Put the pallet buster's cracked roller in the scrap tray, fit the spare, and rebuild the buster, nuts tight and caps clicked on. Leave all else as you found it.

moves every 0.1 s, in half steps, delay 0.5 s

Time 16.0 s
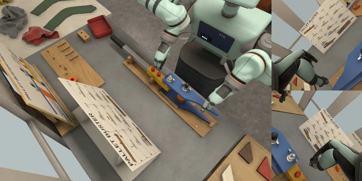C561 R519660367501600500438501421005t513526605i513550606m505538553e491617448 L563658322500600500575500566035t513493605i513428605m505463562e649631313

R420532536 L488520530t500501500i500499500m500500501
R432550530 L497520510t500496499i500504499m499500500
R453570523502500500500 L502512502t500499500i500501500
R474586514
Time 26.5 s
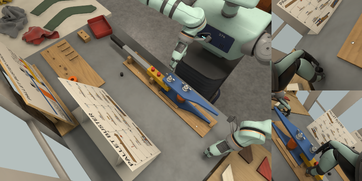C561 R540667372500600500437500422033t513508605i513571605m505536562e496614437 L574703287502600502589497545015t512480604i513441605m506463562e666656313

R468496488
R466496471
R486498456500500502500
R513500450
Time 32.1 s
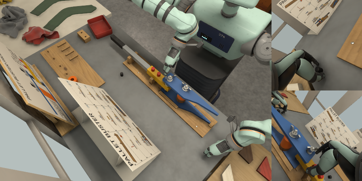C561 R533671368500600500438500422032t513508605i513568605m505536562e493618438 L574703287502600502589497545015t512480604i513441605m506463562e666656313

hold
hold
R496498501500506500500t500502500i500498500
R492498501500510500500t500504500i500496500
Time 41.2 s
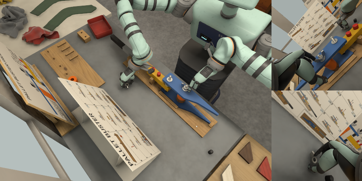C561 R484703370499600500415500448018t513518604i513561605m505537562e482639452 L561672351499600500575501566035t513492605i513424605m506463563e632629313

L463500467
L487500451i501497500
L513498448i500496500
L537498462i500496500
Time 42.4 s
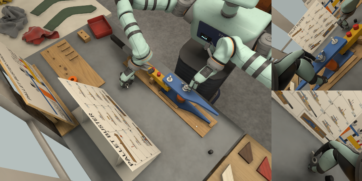C561 R484703370500600500415500447018t513518604i513561605m505537562e482639452 L561672350499600500575501566035t513492605i513425605m506463563e632629313

L461500467
L485498452
L513498448i500497500
L537496462i500496500
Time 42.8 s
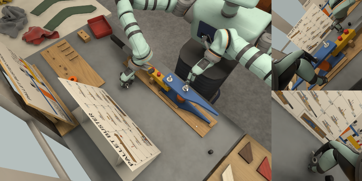C561 R484703370499600500415500447018t513518604i513561605m505537562e482639452 L557671359500600499575500567032t513492605i511431605m506463563e624623317

L552496482i499496500
L552496511
L543498534
L519498550
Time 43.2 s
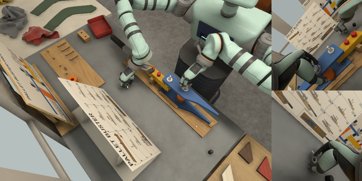C561 R484703370500600500415500447018t513518604i513561605m505537562e482639452 L551671352500600500575500566031t513492605i514433606m506463563e621628316

L493496553i500504500
L467496541i500505500
L453496523e441510510
L451496495i501502499
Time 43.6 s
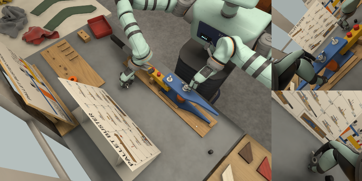C561 R484703370500600500415500447018t513518604i513561605m505537562e482639452 L561671351499600500575501566035t513492605i513425606m506463563e632627314

L459498469
L483498452
L511498448i501496500
L537496460i500495501
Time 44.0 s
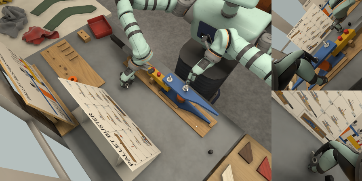C561 R484703370499600500415500447018t513518604i513561605m505537562e482639452 L557671359500600500575500567032t513492605i512431605m506463563e624623317

L552496481
L554498509i499498500
L545498532
L519496548i499503500
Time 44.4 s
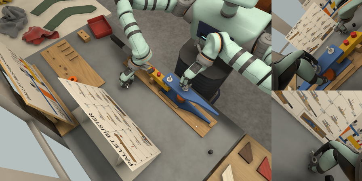C561 R484703370500600500415500447018t513518604i513561605m505537562e482639452 L551671352500600500575500566031t513492605i513433605m506463563e621628316

L493496553
L470496543i500505500
L453496525i501505500e441504512
Re498510500 L449496497e460524502
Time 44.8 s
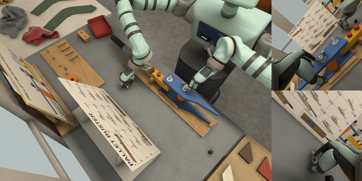C561 R484703370500600500415500447018t513518604i513561605m505537562e482639452 L561671351499600500575501566035t513492605i513425605m506463563e632627314

L460498471i502500501
L483500454i501498501
L507496451i501498500
L523496466i500498500
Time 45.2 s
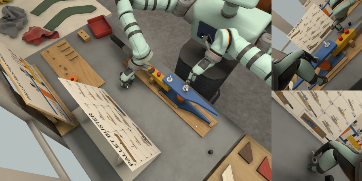C561 R484703370499600500415500447018t513518604i513561605m505537562e482639452 L556671359500600500575500567032t513492605i512431605m506463563e621624317

L529496488
L518496497
hold
hold
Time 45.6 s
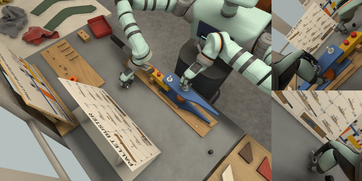C561 R484704370500600500415500448018t513518604i513561605m505537562e482640452 L551671352500600500575500566032t513492605i513431606m506463563e621628316

hold
L498498502500506500500t500498500i500502500
L494498501500512500500t500497500
L492498499500516500500t500493500i500506500m500500498
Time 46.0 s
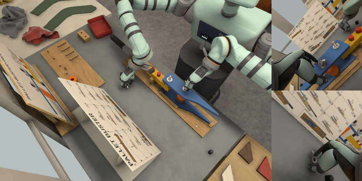C561 R484703370499600500415500448018t513518604i513561605m505537562e482640452 L555670349500600500575500566033t513492605i513429606m506463563e628629314

L490500499500516502500t500496500i500503500m499500500
L490500501500516502500t500496500i500505500
L492500501498516500500t500499500i500502500m500500501
L492500501500516500500t500494499i500507499m500500499
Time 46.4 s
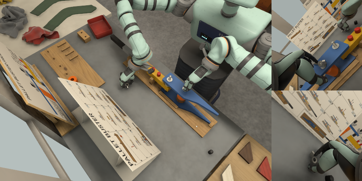C561 R484703370500600500415500447018t513518604i513561605m505537562e482640452 L554671349500600500577500564032t513491605i513430606m506463563e628630314

L492498501500514500500t500497500i500505500m501500500
L496498501500508500500t500497500i500504500
Lt500494499i500507499m500500499
Lt500499500i500501500m499500500
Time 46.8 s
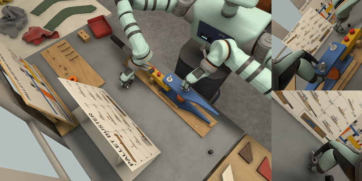C561 R484703370500600500415500447018t513518604i513561605m505537562e482640452 L551671348500600500585500553024t513486605i513435606m505463562e628635312

Lt499499500i499502500
Lt499497500i499503500m500500501
Li500505500
Lt500496500i500505500
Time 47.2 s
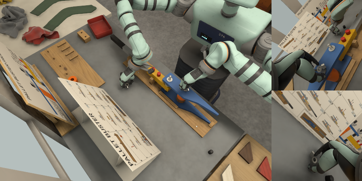C561 R484703370500600500415500447018t513518604i513561605m505537562e482640452 L550672348500600500588500547018t513482605i513440605m506463562e628637312

Lt500496500i500505500
Li500505500
Lt500501500i500501500
Lt501497499i501505498m500500499
L502498502t501492498i502508497m500500497
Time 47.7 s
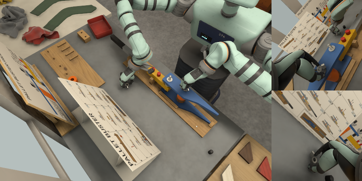C561 R484703370500600500415500447018t513518604i513561605m505537562e482640452 L550671348500600500588500547011t512478604i513445605m505463562e628637312

Lt501489497i502511496
L502496502m500500497
L502490502m500500497
L503482504
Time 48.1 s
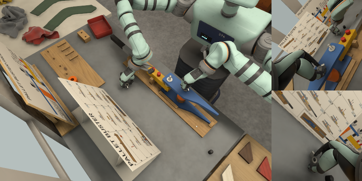C561 R484703370500600500415500447018t513518604i513561605m505537562e482640452 L550671348500600500588500547008t513476604i513448606m505463562e628637312

L503478504m500500497
L502476502e496500501
L502476502
L502480502m500500498
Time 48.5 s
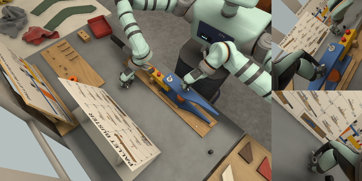C561 R484703370500600500415500447018t513518604i513561605m505537562e482640452 L550672348500600500588500547006t513475604i514449605m505463559e628637312

L502486502
hold
Lm500499498
hold
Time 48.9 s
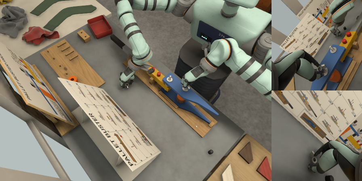C561 R484703370500600500415500447018t513518604i513561605m505537562e482640452 L550667348500600500588500547006t513475604i513449605m505463556e628635312

R502494502 L502496502
R502484502 L502484502
R502472502 L502472498t502491498i501509497
R502456502 L504468473
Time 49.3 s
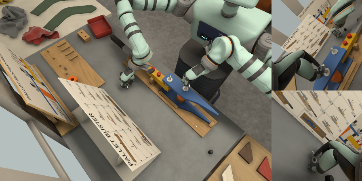C561 R484703370500600500415500447018t513518604i513561605m505537562e482640452 L550665348500600500588500547006t513475604i513449605m505463554e628634312

R502440502 L505470447
R502420502 L507486422500498500500
R502406502 L509504406500496500500
R508402499 L508510402500496502500
R512404500t500499500i500501500 L508510400498496500500i501508498
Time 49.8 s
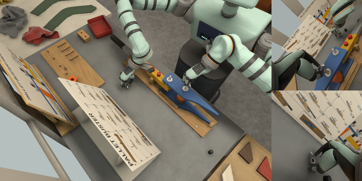C561 R484699370500600500415500447018t513518604i513561605m505537562e482637453 L550662347500600500588500547007t513475604i513449605m505462553e629633312

R522418499 L506508400498496500500
R532438497500498500500t500497500i500503500 L506508402498496500500
R540456496500496500500t500497500 L506512402498496500500
R546468497500494500500t500497500i500503500 L507516404t500492498i502509497
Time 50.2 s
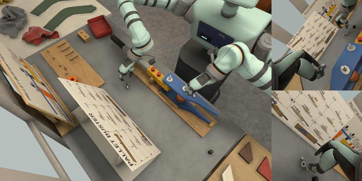C561 R484684370499600500415499447018t513518604i513561605m505537562e484630455 L551660332500600500588500548007t513475604i513449605m506462553e636636311

R552478497500494500500t500496500i500504500 L506532412498496502500
R558484494500494500500i500503500 L505550423
R562488493500494500500t500495500i500505500 L504570445498498500500
R564490495500494500500t500497500i500502500 L501588467
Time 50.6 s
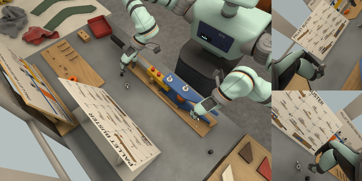C561 R490666369499600500415499447020t513517604i513563605m505537562e488621454 L552663306500600500586500550006t514474604i513449605m506462553e642644309

R566490495500492498500t500494500i500505500 L500596488
R566490495500494498500t500498500i500502500 L500592500
R566490495500494500500t500494500i500506500 L501576504
R566492495502494500500t500498500i500502500 L501558504
